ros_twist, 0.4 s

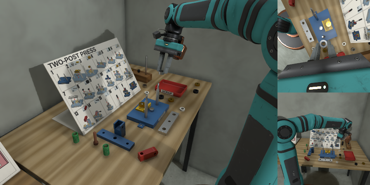R 330 -397 187, 15 31 -94, 90 -44 0, 24. Camera 245 383 530, 20 -84 -51, -97 -24 1

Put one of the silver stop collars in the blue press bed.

twist: {linear: {x: 0.008, y: 0.022, z: -0.053}, angular: {x: 0.01, y: -0.01, z: -0.22}}
gripper: {position: 0.001}
